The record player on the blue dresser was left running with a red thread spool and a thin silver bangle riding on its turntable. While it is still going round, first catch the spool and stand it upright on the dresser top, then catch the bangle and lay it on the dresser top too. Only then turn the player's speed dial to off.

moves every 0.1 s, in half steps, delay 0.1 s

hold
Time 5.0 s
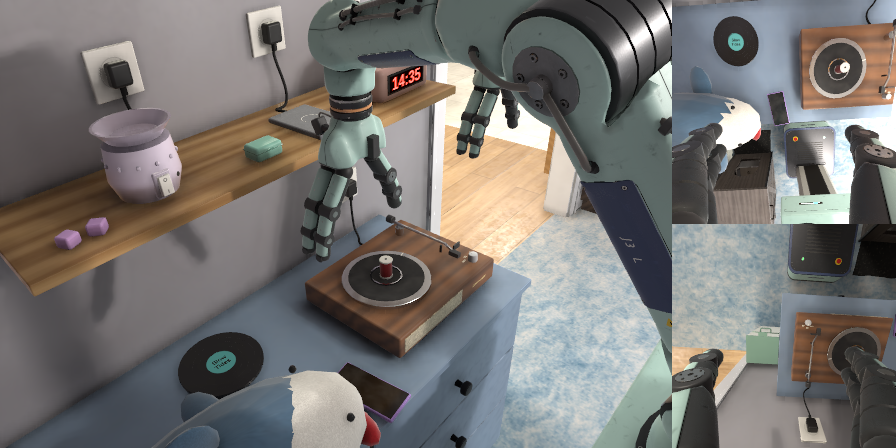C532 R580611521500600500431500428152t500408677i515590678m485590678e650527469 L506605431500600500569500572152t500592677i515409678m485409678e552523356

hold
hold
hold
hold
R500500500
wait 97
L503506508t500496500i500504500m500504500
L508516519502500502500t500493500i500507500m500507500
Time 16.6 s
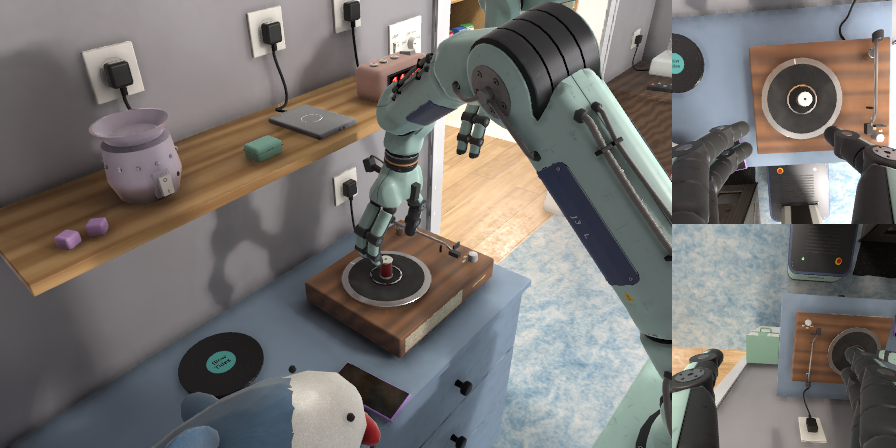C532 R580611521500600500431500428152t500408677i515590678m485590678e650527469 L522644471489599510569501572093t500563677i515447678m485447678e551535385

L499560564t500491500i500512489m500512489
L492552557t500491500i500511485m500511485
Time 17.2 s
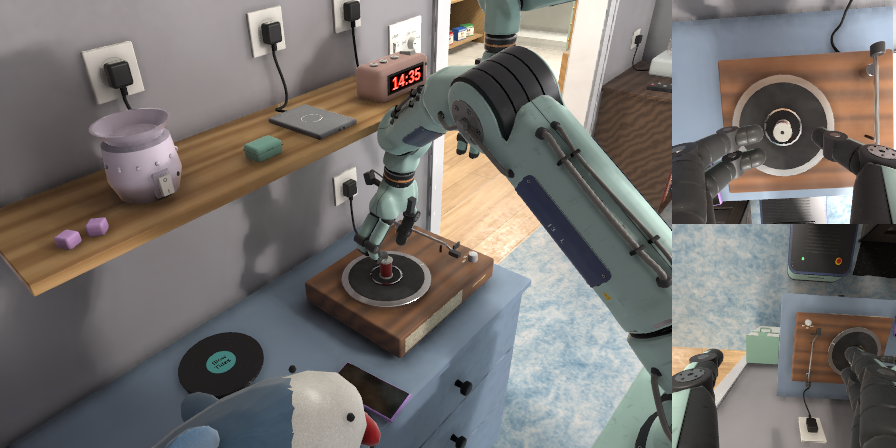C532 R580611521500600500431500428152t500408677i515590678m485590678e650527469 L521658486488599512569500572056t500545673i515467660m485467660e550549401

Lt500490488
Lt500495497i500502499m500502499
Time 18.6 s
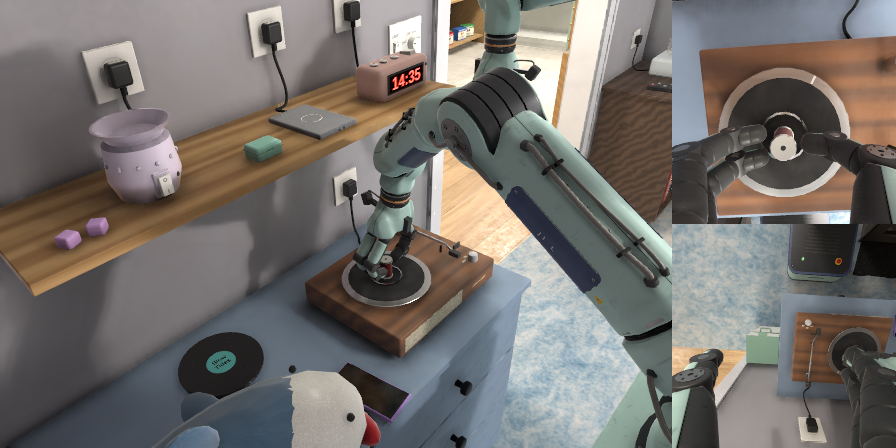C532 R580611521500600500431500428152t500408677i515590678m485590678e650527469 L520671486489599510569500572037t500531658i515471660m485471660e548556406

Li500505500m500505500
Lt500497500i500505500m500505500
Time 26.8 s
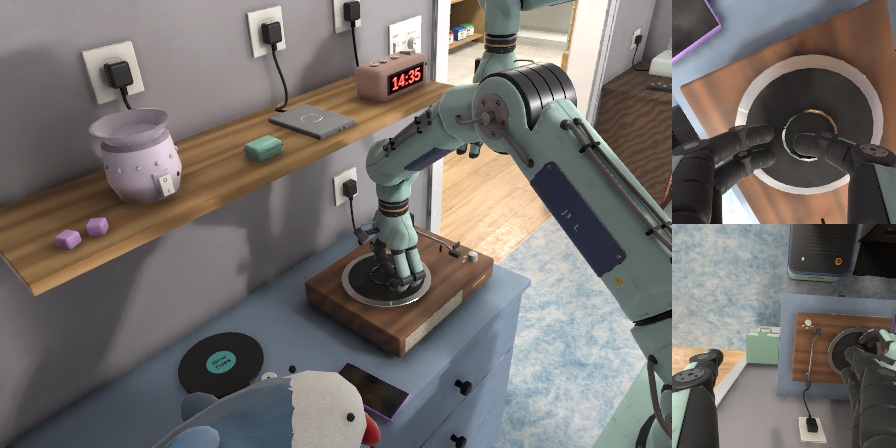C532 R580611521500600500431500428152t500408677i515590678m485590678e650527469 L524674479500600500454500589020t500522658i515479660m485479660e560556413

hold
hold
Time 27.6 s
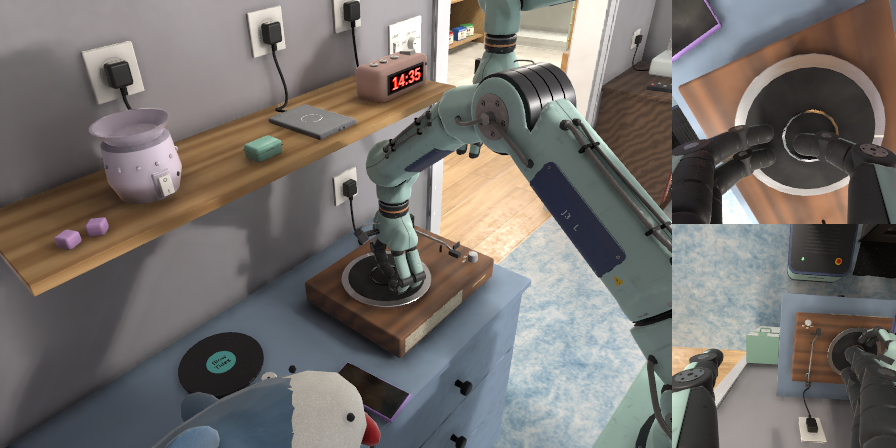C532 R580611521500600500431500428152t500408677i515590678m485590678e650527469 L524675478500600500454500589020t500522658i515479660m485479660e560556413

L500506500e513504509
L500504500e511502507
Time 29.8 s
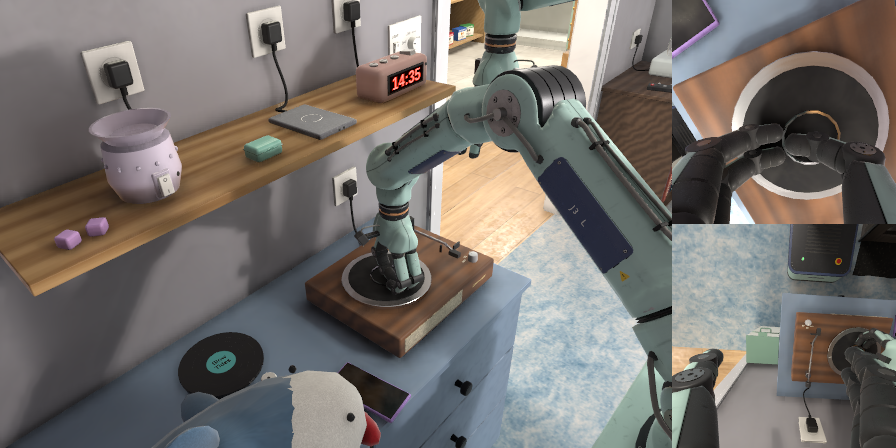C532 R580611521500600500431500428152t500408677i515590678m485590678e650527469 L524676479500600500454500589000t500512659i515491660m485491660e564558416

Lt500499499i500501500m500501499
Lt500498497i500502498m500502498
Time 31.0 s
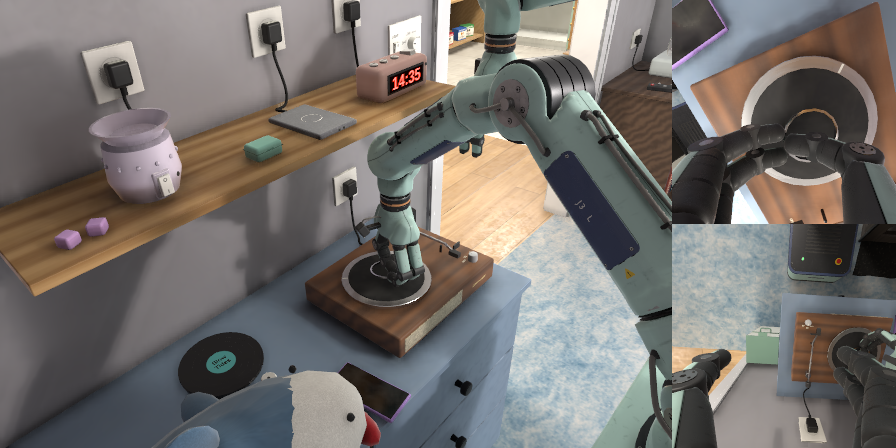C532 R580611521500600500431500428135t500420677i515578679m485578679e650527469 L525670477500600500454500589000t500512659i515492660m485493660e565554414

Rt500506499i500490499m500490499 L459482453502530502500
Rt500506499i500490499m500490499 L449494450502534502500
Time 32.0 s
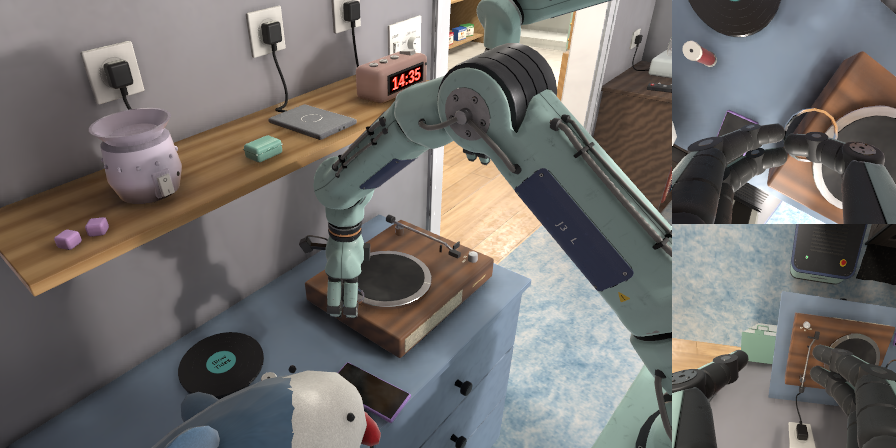C532 R579619518498600501438500421080t500443677i515545678m485545678e651526468 L496669451495600504516497599000t500512659i515492660m485493660e546546394

R484578462503470508500t500509500i500488500m500488500 L432540458500532502500
R484582460503470508500t500510500i500488500m500488500 L446552474498526500500
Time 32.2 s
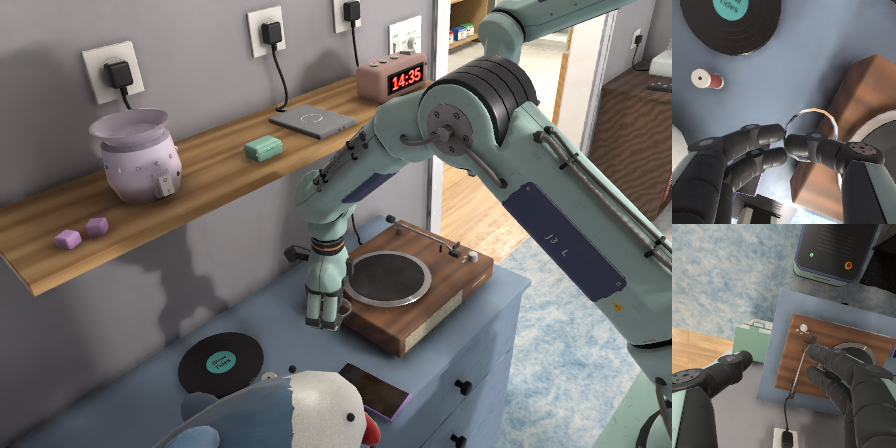C532 R577627514496600502447500415067t500448677i515538678m485538678e651526469 L488672446495600504529497596000t500512659i515492660m485493660e540548390

R486582462505472509500t500511500i500488500m500488500 L461562490496520498500
R486582464503474506500t500512500i500490500m500490500 L472568503494514497500
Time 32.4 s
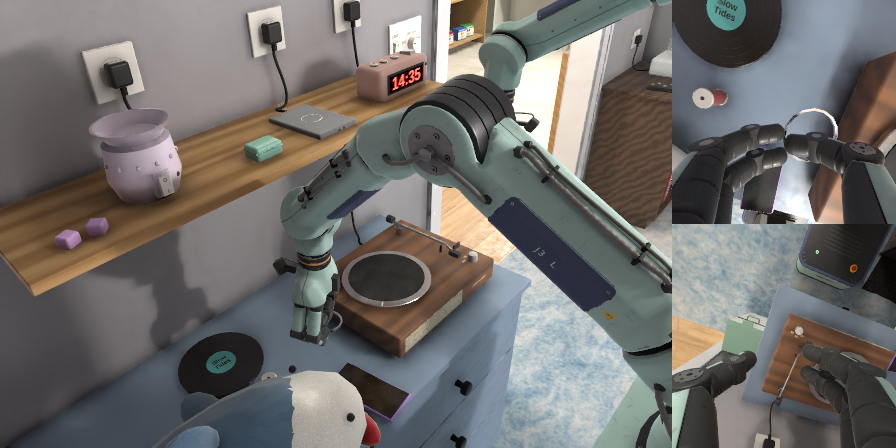C532 R575636510493600503457499410054t500454677i515531678m485531678e651527470 L483678443496600504537498593000t500512659i515492660m485493660e535552389

R489576471501480506500t500512500i500495500m500495500 L479568508494510495500
R490570477502486504500t500512500i500496500m500496500 L483560510496508496500
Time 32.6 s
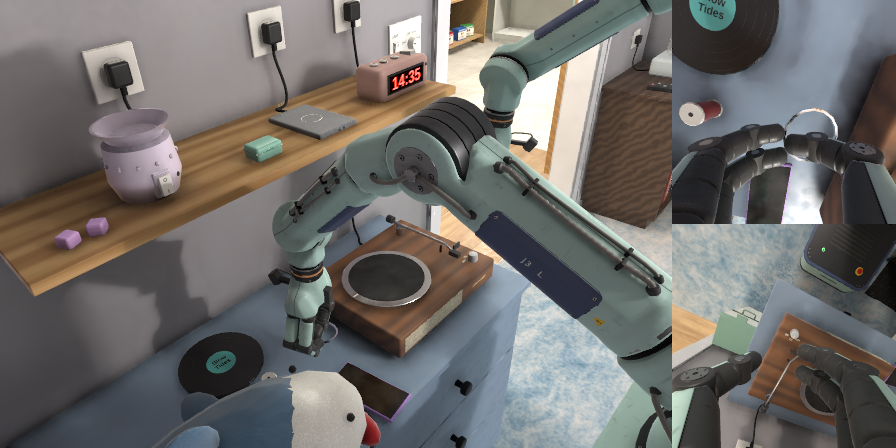C532 R574644506491600503465500406041t500461677i515525678m485525678e649528471 L481685444498600502542499591000t500512659i515492660m485493660e531559392

R494564481502492502500t500511500i500498500m500498500 L487546507498506498500
R494560483502494502500t500502499i500497499m500497499 L494532503m500502499
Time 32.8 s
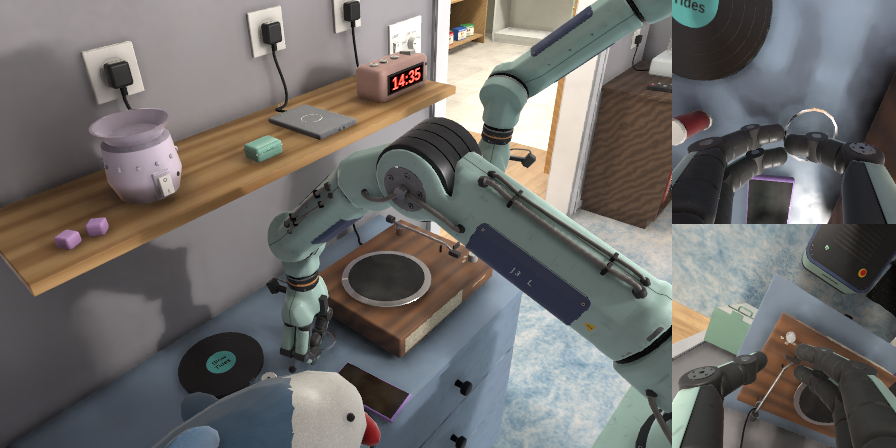C532 R573652504489599503469500405032t500469677i515524678m485524678e647530472 L479692445500600500544500590000t500512659i515492660m485493660e528566394

R497550488t500508497i500492498m500492498 L498518500t500498499i500502499m500501500
R499536492t500502500i500500501m500500501 L502508500t500501500i500500499m500500499
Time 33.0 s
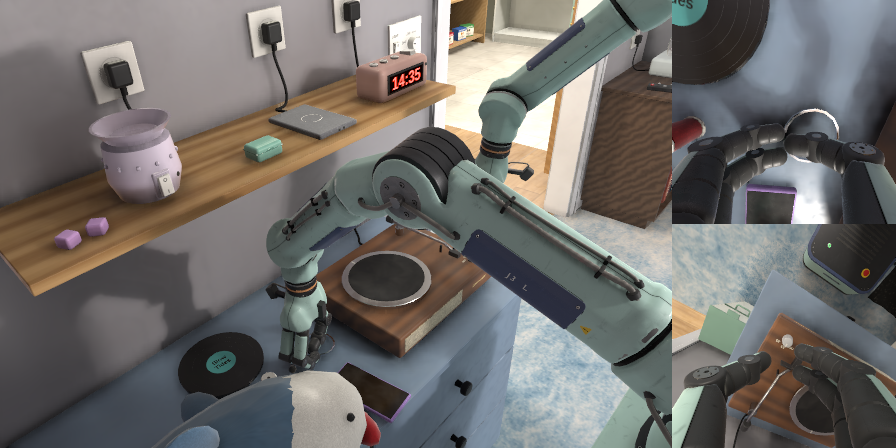C532 R572658502489599504471500404028t500471676i515522678m485522678e644532473 L478695445500600500545500589000t500512659i515492660m485493660e527569395

R498520496t500502500i500499500m500499500 L500504500500500500500i500499500m500499500
Rt500507499i500496499m500496499
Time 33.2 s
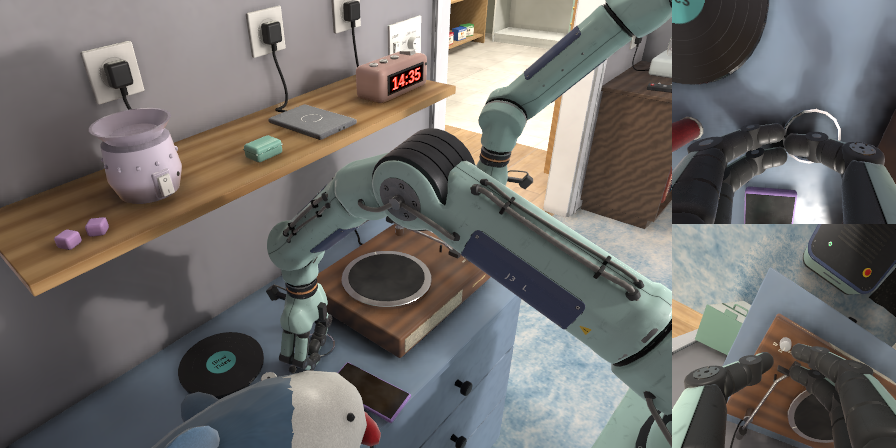C532 R572661501489599504471500404022t500475675i515520678m485520678e642533474 L479695445500600500545500589000t500512659i515492659m485493660e527570395

Rt500501501i500502500m500502500 L500500500t500502500i500498500m500498500
Rt500501501 Lt500503500i500496500m500495500
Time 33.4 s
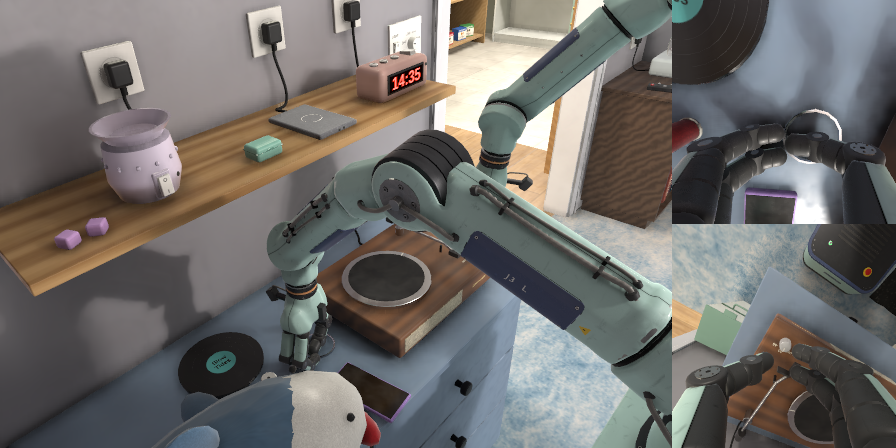C532 R572662501489599504471500404018t500477675i515518677m485518677e642534474 L478696445500600500545500589000t500513659i515491659m485492660e527570396

Lt500506500i500493500m500491500
Lt500509500i500490501m500489501
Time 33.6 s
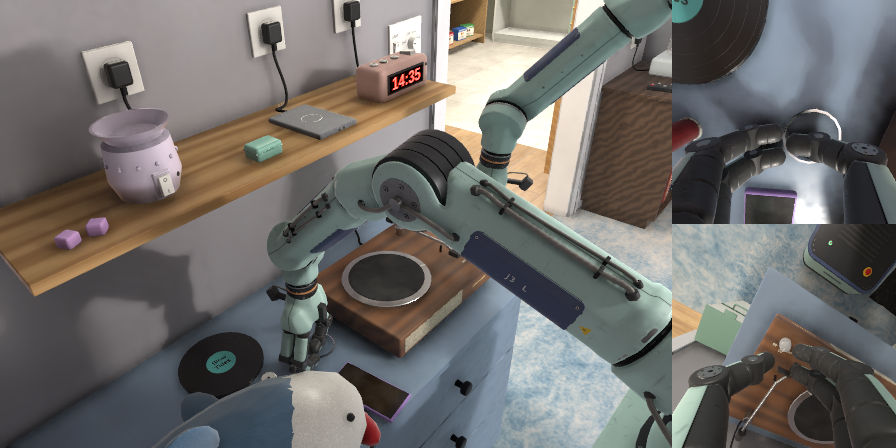C532 R572662501488599504471500404022t500476676i515521678m485521678e642534474 L478695445500600500545500589003t500514659i515489659m485490659e527570396

Lt500507500
Lt500504500
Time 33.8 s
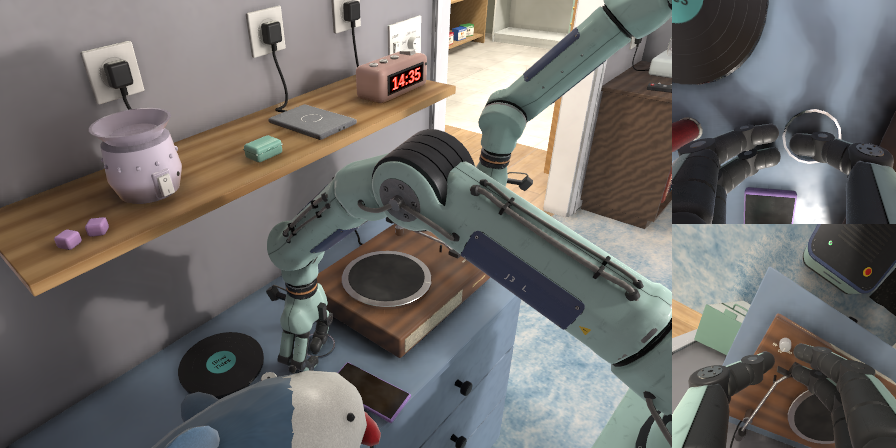C532 R572662501488599504471500404023t500476677i515522678m485522678e642534474 L478695445500600500545500589014t500520659i515483660m485483660e527570396

hold
hold
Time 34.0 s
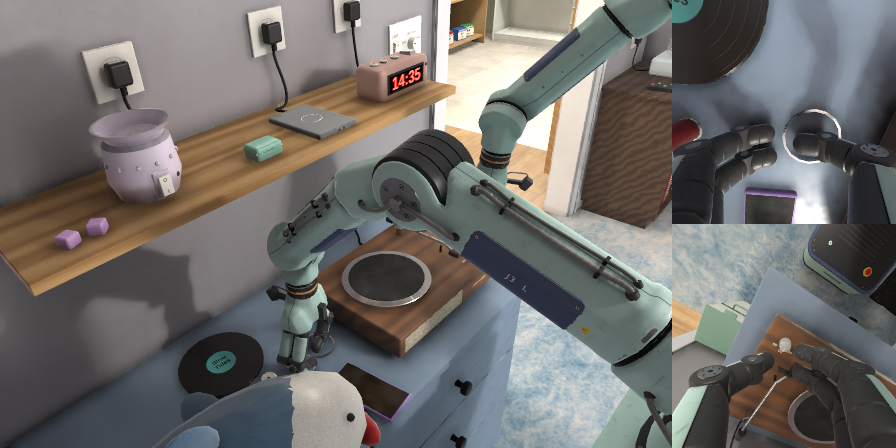C532 R572662501488599504471500404023t500476677i515522678m485522678e642534474 L478695445500600500545500589019t500522659i515480660m485480660e527570396

R500512500
R502526498
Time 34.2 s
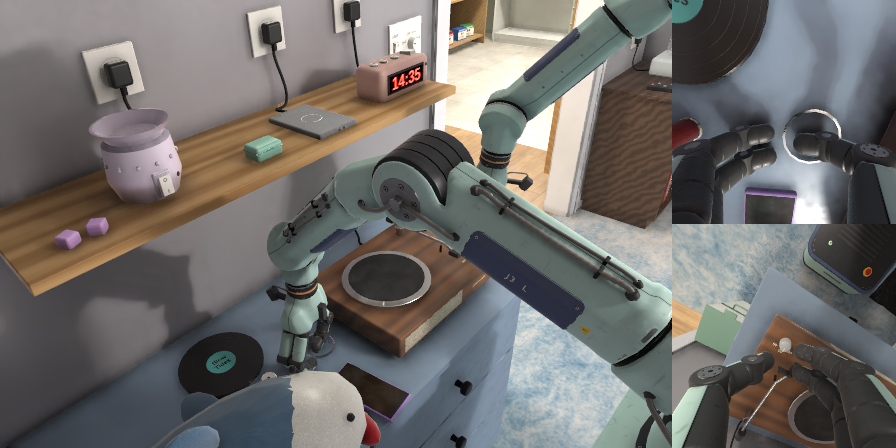C532 R572662501488599504471500404023t500476677i515522678m485522678e642534474 L478695445500600500545500589020t500522659i515480660m485480660e527570396

R502540498
R502546500 L500498500
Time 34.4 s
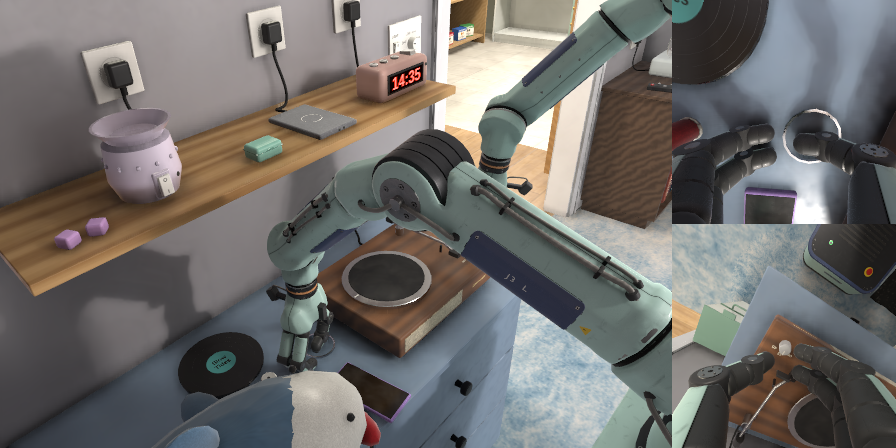C532 R572665501489599504471500404023t500476677i515522678m485522678e641535475 L478695445500600500545500589020t500522659i515480660m485480660e527570396

R502542500 L500490500
R500532500t500502500i500499500m500499500 L500480500
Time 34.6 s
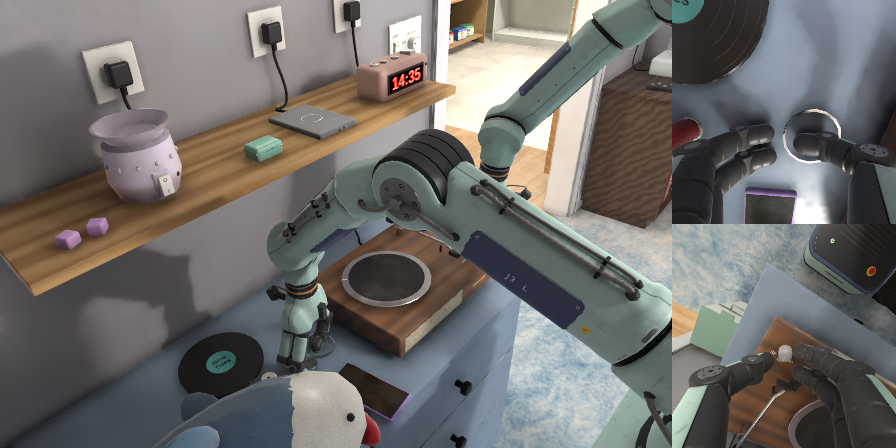C532 R572670501489599503471500404023t500476677i515522678m485522678e639537476 L478695445500600500545500589020t500522659i515480660m485480660e527570396

R498518500t500505500i500496500m500496500 L502462498502500502500
R500510500 L504446498506500505500
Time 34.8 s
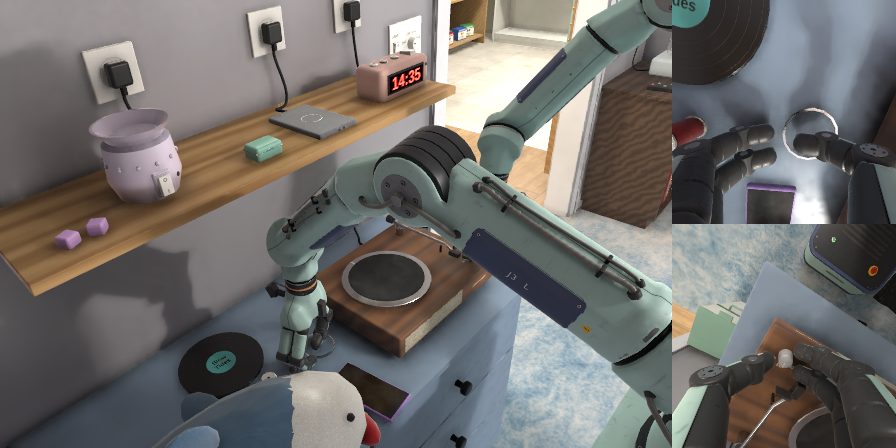C532 R572673501489599503471500404022t500477677i515522678m485522678e637539477 L478692445500600500545500589020t500522659i515480660m485480660e527569395

Rt500505500i500496500m500496500 L513428495505500507500
Rt500505500i500496500m500496500 L525416491e528428467
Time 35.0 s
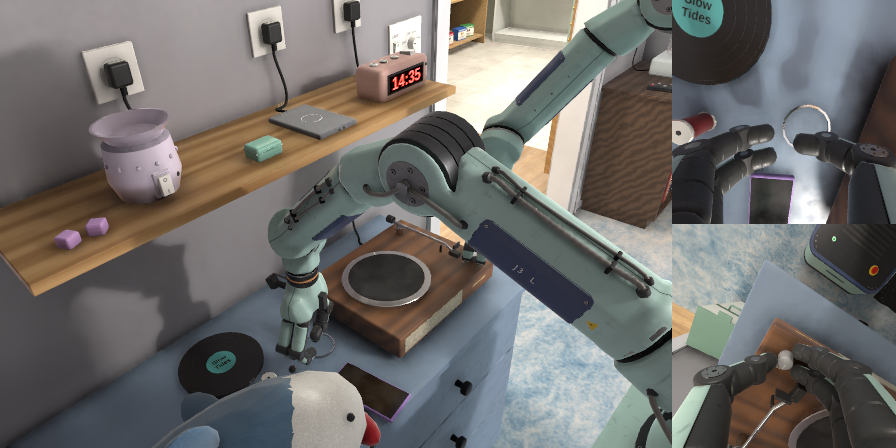C532 R572674501489599503471500404016t500481677i515519678m485519678e636539477 L479686445498600503545499589020t500522659i515480660m485480660e529564393

Rt500505500i500496500m500496500 L536408488502500502500
Rt500499500i500496500m500500501 L538410484
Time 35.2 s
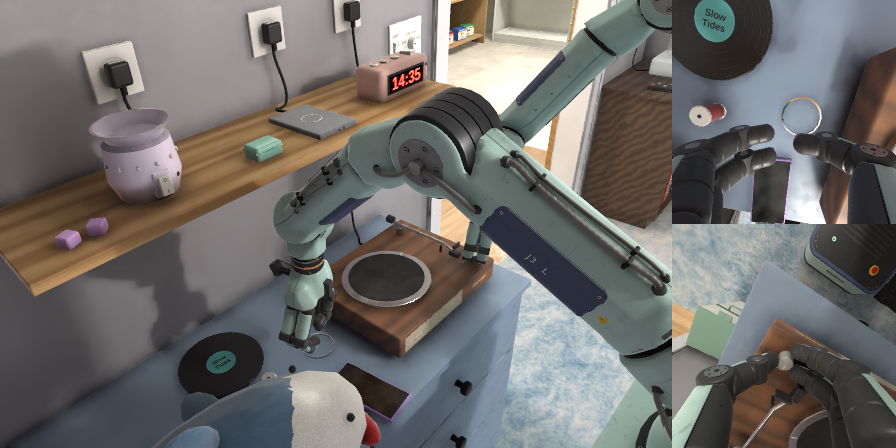C532 R572674502489599504471500404012t500482677i515517678m485518678e636539478 L482677444496600504545499589020t500522659i515480660m485480660e532556390

Ri500495500m500500499 L536418484
Rm500500499 L531430489
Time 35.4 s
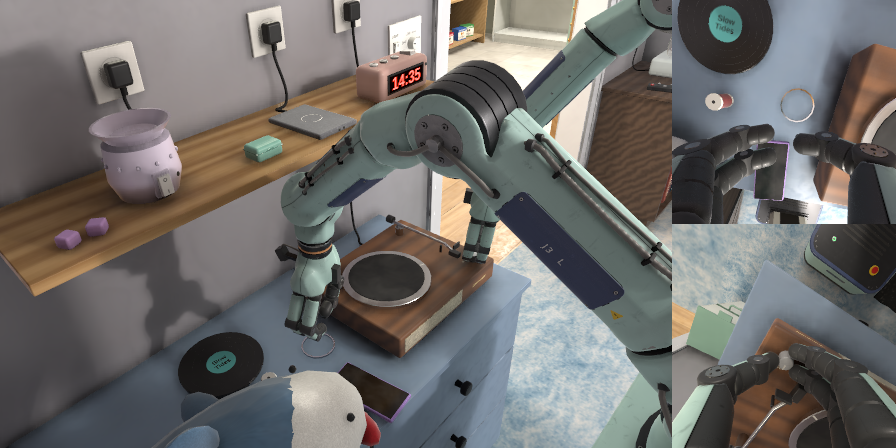C532 R572674501488599504471500404012t500482677i515514678m485518679e636539478 L486667442495600504545498589020t500522659i515480660m485480660e536548386

Ri500495500 L523452492
Ri500495500 L515472494498500498500
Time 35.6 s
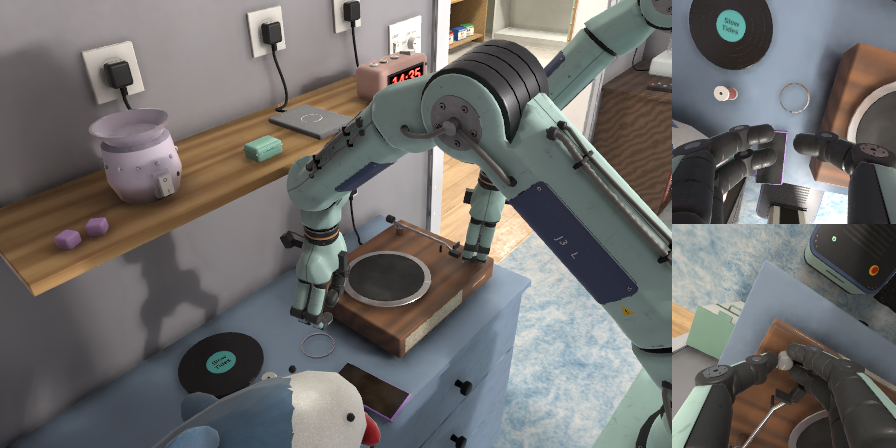C532 R572674501489599503471500404012t500481677i515512678m485518678e636539478 L489660441496600504545498589020t500522659i515480660m485480660e540542383

Rt500501500i500495500 L506488497
Rt500504499i500498499m500498500
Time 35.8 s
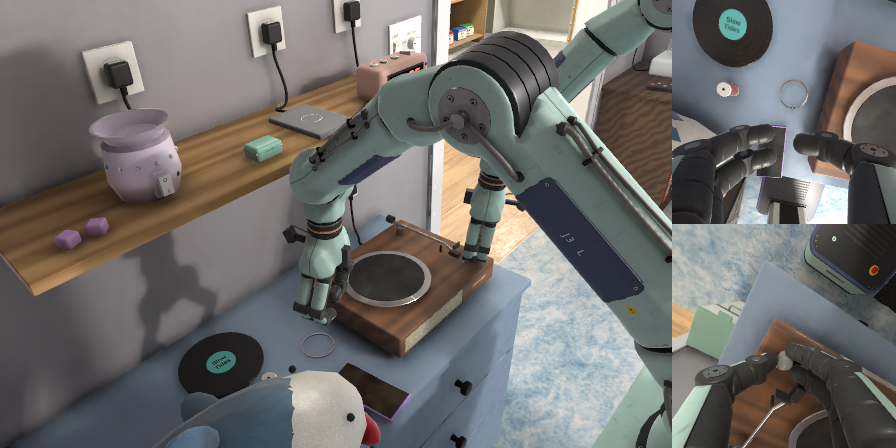C532 R572674501489599504471500404011t500481677i515510678m485518678e636539478 L491658440496600504545498589020t500522659i515480660m485480660e541540381

Rt500507498i500497498m500496499
Rt500505498i500498498m500497499
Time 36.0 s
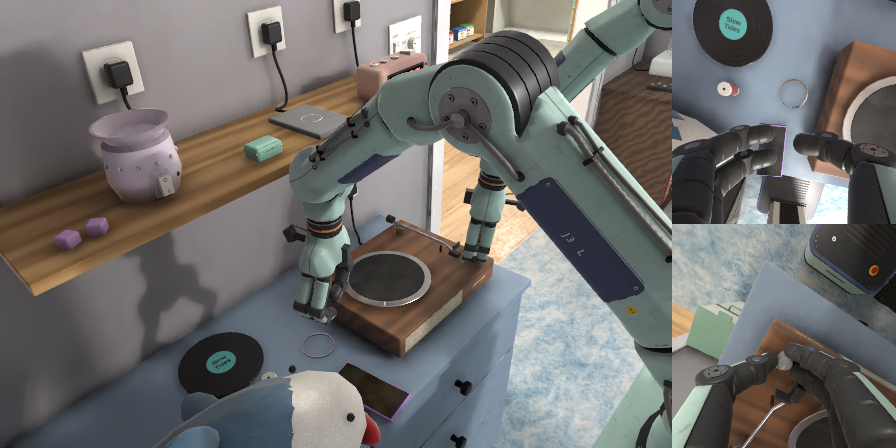C532 R572674501489599504471500404009t500482677i515509678m485517678e636539477 L491658441496600504545498589020t500522659i515480660m485480660e541540381

Rt500505498m500496499
Rt500506498i500497499
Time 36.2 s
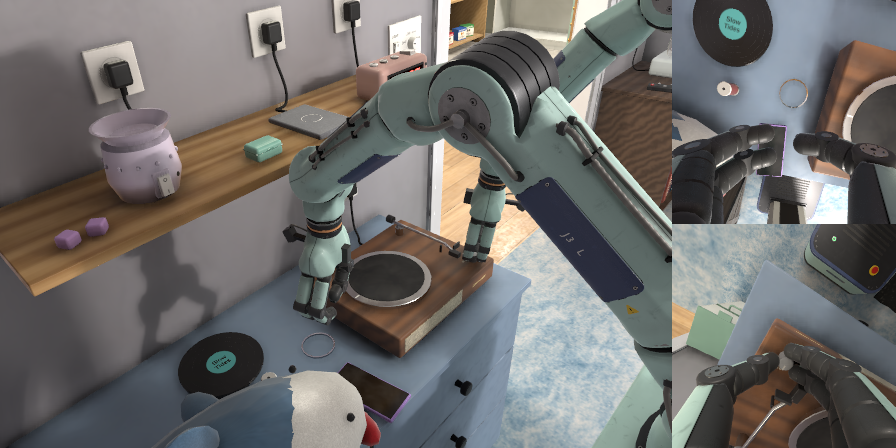C532 R572674501488599504471500404008t500483677i515509677m485517678e636539478 L491658441496600504545498589020t500522659i515480660m485480660e541540381

Rm500495499
Rm500495498
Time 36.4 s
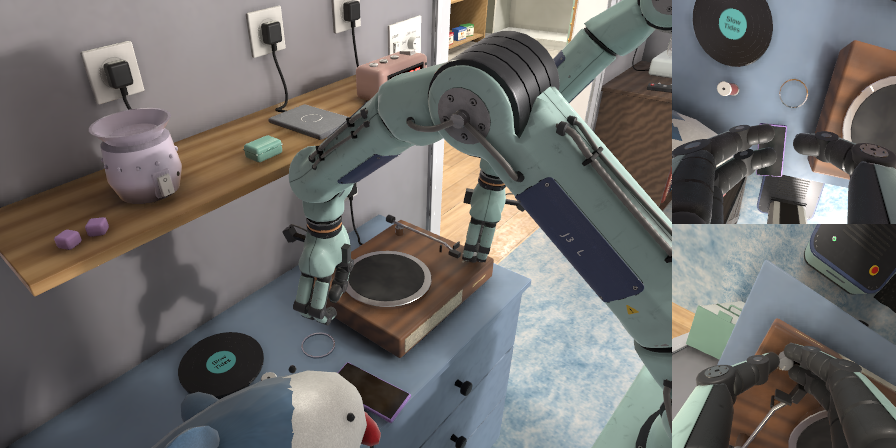C532 R572674501488599504471500404008t500483676i515509677m485517678e636539478 L491658441496600504545498589020t500522659i515480660m485480660e541540381

R500500500500492500500t500507497i500496498m500494498
R500500500500480500500
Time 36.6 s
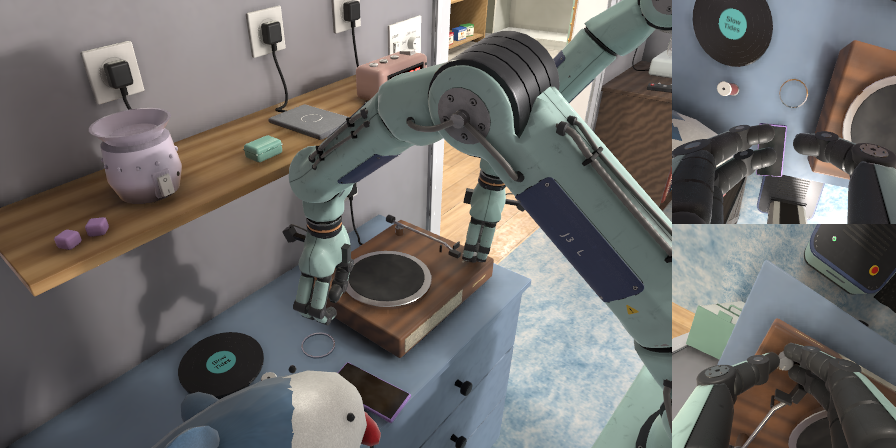C532 R572674501488599504472500404007t500483677i515509678m485517678e636539478 L491658441496600504545498589020t500522659i515480660m485480660e541540381

R500498500500470500500
R498498500500464500500
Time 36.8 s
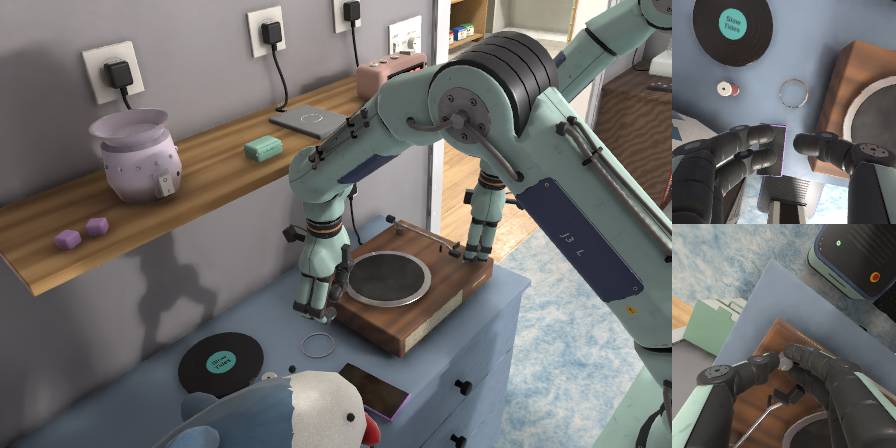C532 R572674502488599502480500402006t500483676i515508677m485516678e637540479 L491658441496600504545498589020t500522659i515480660m485480660e541540381

R498500500500460500500
R498498500500460500500 L500498500
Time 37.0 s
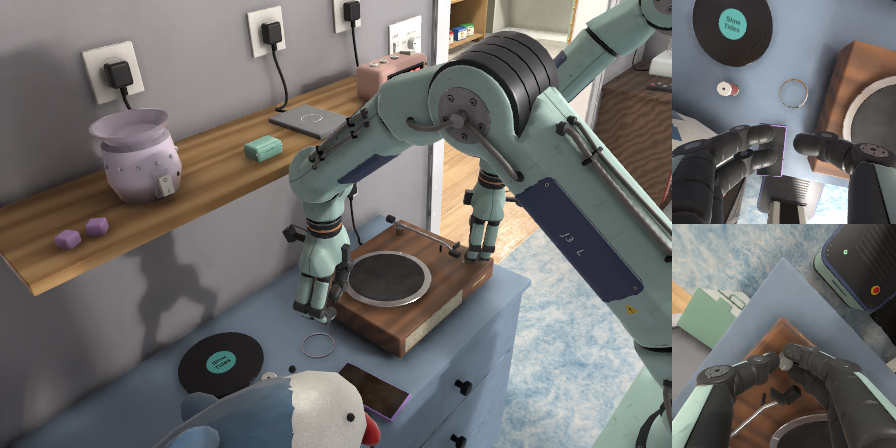C532 R572674502488599501494500400006t500483676i515508677m485516678e638540481 L491658441496600504545498589020t500522659i515480660m485480660e541540381

R500498500500460500500e510508515
R500500500500462500500t500509497m500494498
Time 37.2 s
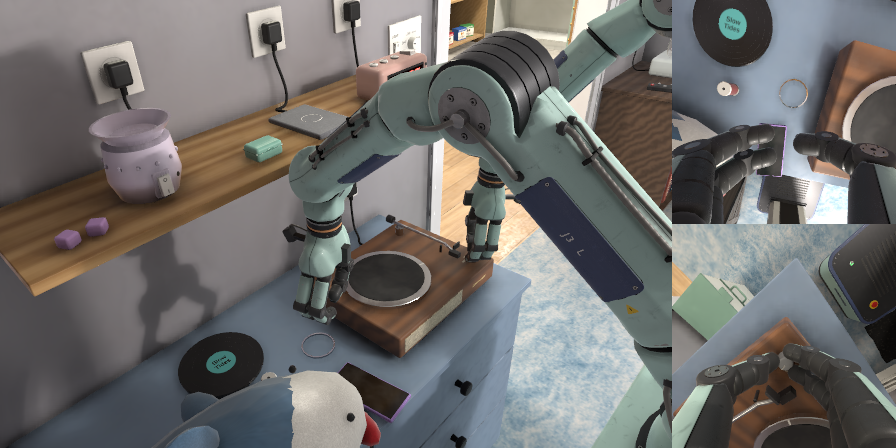C532 R572674502488599499509500400006t500483676i515508677m485516678e640542483 L491658441496600504545498589020t500522659i515480660m485480660e541540381

R498500500500462500500t500507497i500498500
R498498500498460500500
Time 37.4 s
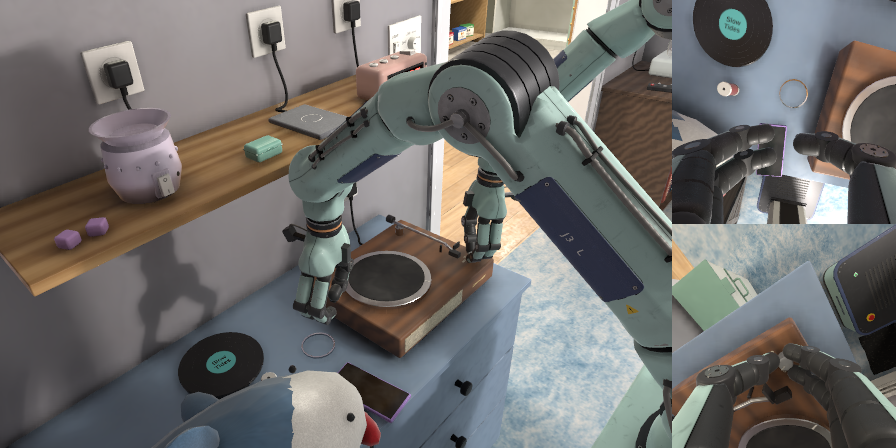C532 R572674502489599497526500404006t500483676i515508677m485516678e641543485 L491658441496600504545498589020t500522659i515480660m485480660e541540381

R498498500500460500500t500508497
R498500500500462500500t500509497i500497499m500493498
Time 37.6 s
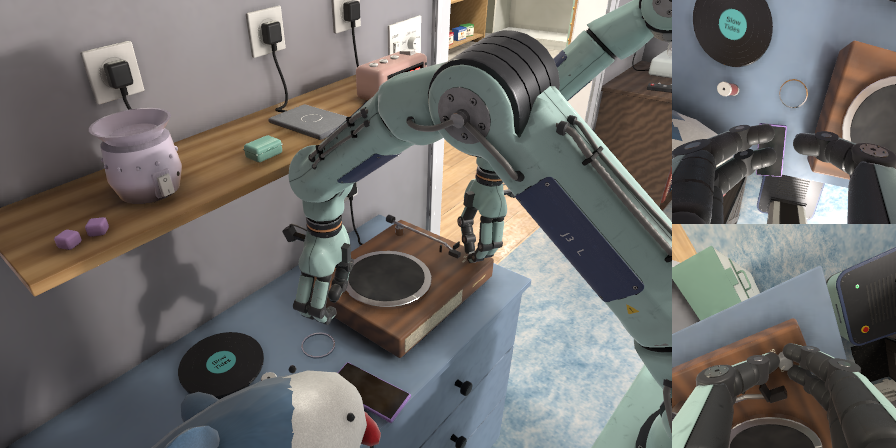C532 R572674502489599495537500407006t500483676i515508677m485516678e642544486 L491658441496600504545498589020t500522659i515480660m485480660e541540381

R498500500500464500500t500504499i500498500m500497499
R500500500500466500500t500499500i500501500m500501500
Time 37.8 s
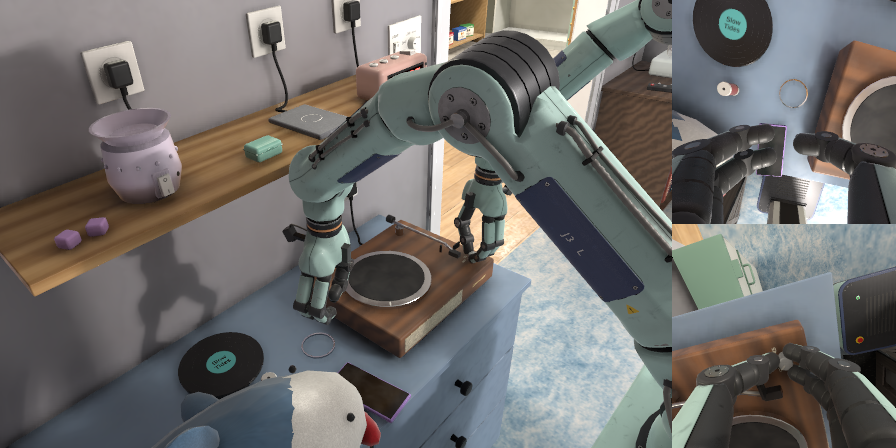C532 R572674502490599494550500413006t500483676i515508677m485516678e642545488 L491658441496600504545498589020t500522659i515480660m485480660e541540381

R500500498500476500500
R500500498t500499500i500502500m500501500
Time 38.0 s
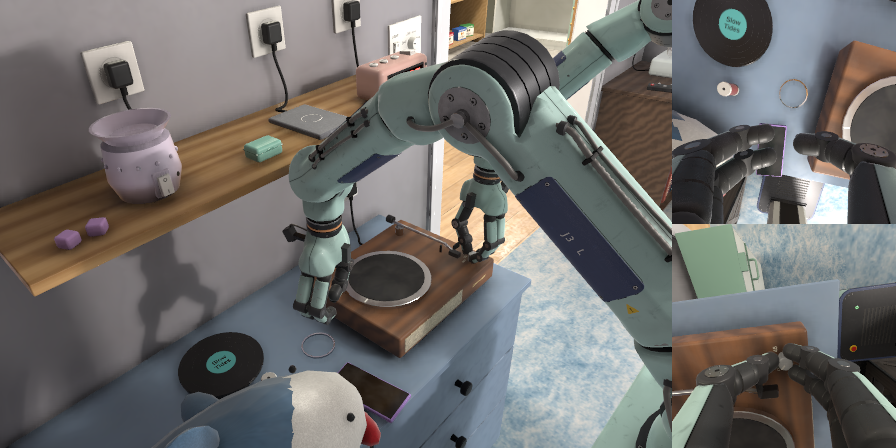C532 R572674502491599493560500420008t500482677i515508677m485517678e643546489 L491658441496600504545498589020t500522659i515480660m485480660e541540381

Ri500502500m500501500
Rt500499500i500503500m500502500
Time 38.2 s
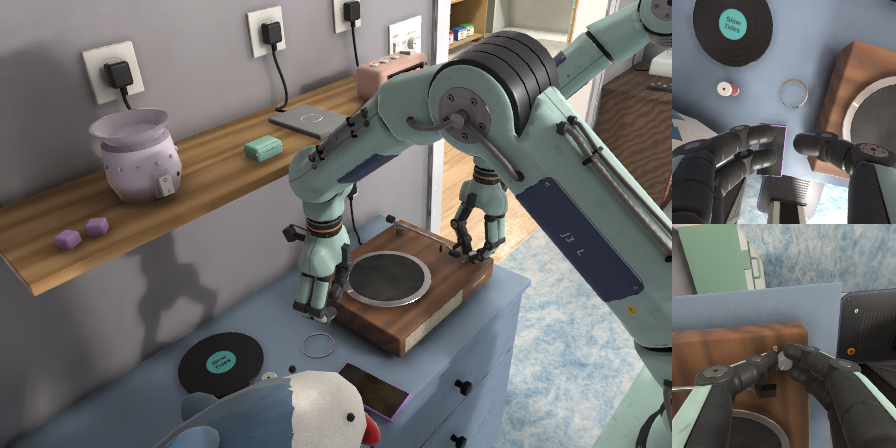C532 R572674502491599493562500421009t500481677i515508677m485517678e643547490 L491658441496600504545498589020t500522659i515480660m485480660e541540381

Rt500495499i500508500m500506500
Rt500492499i500514500m500506500
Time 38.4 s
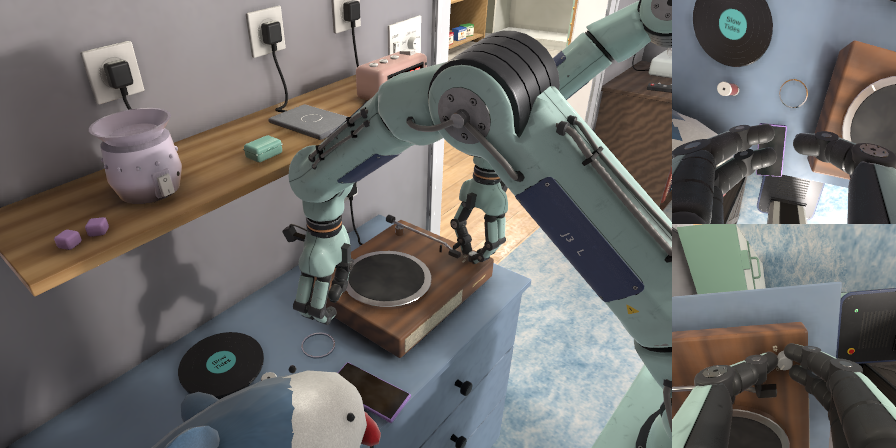C532 R572674502491599493561500421011t500480677i515510677m485518678e643547490 L491658441496600504545498589020t500522659i515480660m485480660e541540381

Rt500494500i500515501m500504500
Rt500498500i500508501m500501500
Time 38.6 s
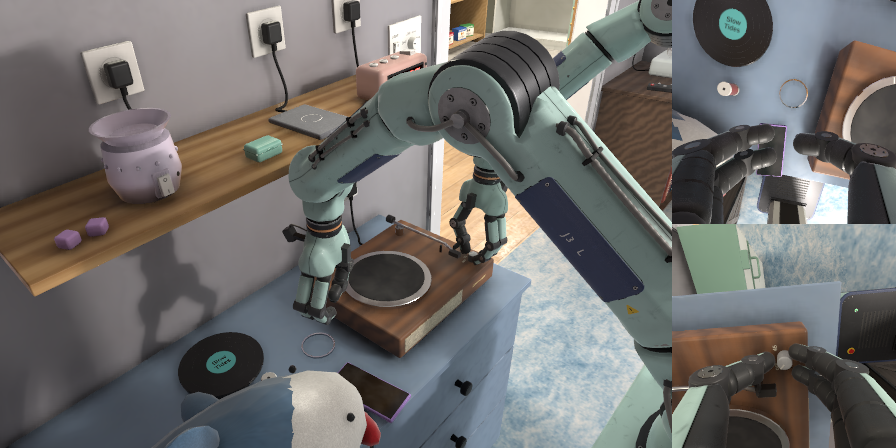C532 R572674502491599493561500421022t500475676i515518677m485522678e643547490 L491658441496600504545498589020t500522659i515480660m485480660e541540381

R500494500t500501500 L500500500
R500484500t500502500
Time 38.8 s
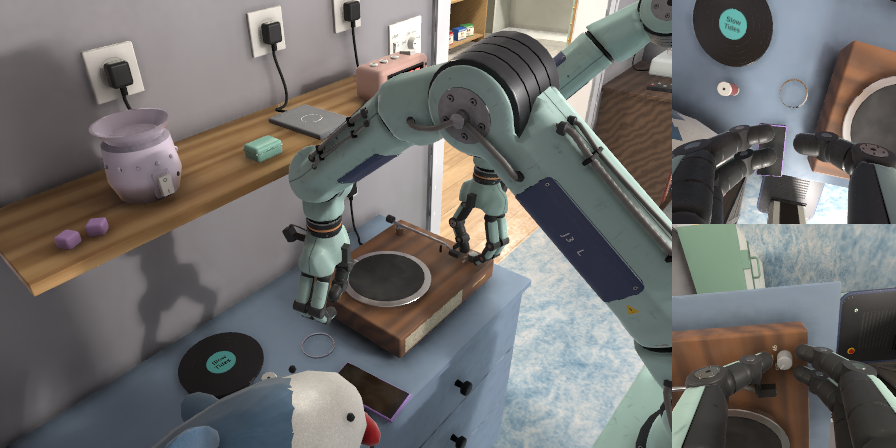C532 R572674502491599493561500421027t500474676i515523678m485523678e643547490 L491658441496600504545498589020t500522659i515480660m485480660e541540381

R500466500i500499500
R500444500
